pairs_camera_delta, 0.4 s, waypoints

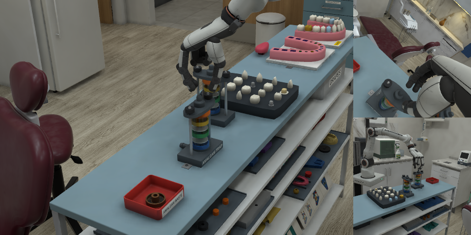R 71 -92 1441, 5 89 46, -93 -13 35, 34, tips 21 39 177, 34 94 178, 8 94 177, -14 57 94, -31 56 85. Base. Camera 802, -5 -89 -46

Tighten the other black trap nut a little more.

position x=+14 y=-3 z=+21 rotation rx=-1.0 ry=-14.5 rz=-7.3 grip=+1 thumb thumb_x=+0 thumb_y=-1 thumb_z=+0 middle middle_x=+0 middle_y=+0 middle_z=+0 ring ring_x=+0 ring_y=+0 ring_z=+0 little little_x=+0 little_y=+1 little_z=+0 | base forward=+0 left=+0 turn_left=+0.0
